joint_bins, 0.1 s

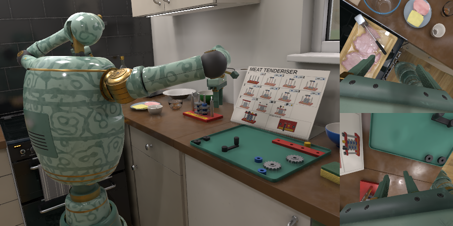R joints 122 63 -112 97 -114 108 -102, 485 -376 129, 0 0 -100, -98 -17 0, 38. L joints 165 77 -115 131 160 -127 99, 336 330 284, 29 0 -96, 0 -100 0, 110. Torso joints 317. Base. Camera -595 -989 446, 74 61 -27, 62 -78 -6

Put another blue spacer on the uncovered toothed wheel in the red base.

131 143 125 135 122 130 122 87 128 128 128 128 128 128 128 255 128 128 128 128
